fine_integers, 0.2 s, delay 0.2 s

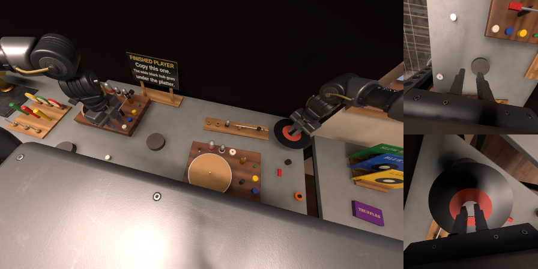R 581 -332 125, 0 0 -100, -73 -68 0, 16. L 345 429 253, 0 0 -100, 99 -11 0, 26. Base. Camera 113 16 752, 48 12 -87, 25 -97 0
58147,-33170,12547,-28807,12527,-44,1578,34534,42918,25250,-23436,-20890,-12,2601,0,0,0

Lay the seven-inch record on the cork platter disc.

50307,-23717,14121,-29551,10623,55,2151,34580,42933,25234,-23435,-20889,-13,2601,-1,0,-1
